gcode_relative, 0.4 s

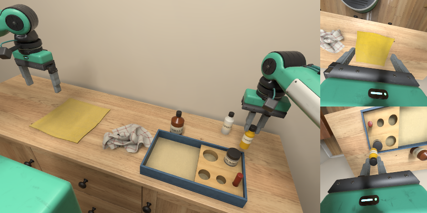R 577 -430 191, 0 0 -100, 0 100 0, 21. L 480 273 226, 0 0 -100, 0 100 0, 110. Base. Camera 71 -267 561, 78 22 -58, 32 -95 7

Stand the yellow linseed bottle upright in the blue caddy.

T1 G91 G1 X-77.3 Y38.8 Z-16.3 A0.0 B0.0 C0.0 S17.1
